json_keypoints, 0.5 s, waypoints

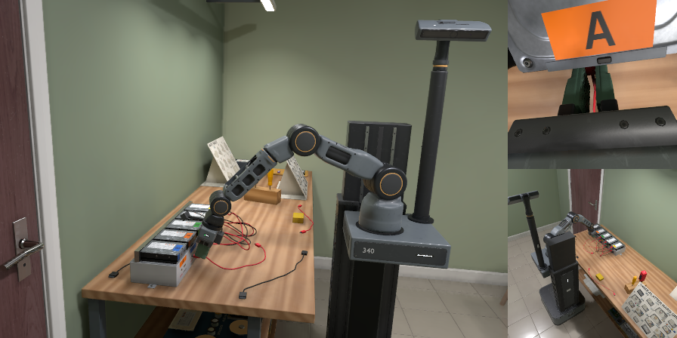R 187 -591 50, 2 -32 -95, -100 -3 -1, 11. Base. Camera 1377 -254 598, -97 -14 -20, -15 99 3
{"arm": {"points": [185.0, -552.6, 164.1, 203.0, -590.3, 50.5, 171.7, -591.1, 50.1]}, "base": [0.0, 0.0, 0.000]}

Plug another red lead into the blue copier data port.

{"arm": {"points": [185.2, -541.5, 163.6, 198.2, -582.4, 51.1, 177.8, -582.9, 50.8]}, "base": [0.1, 0.0, -0.001]}
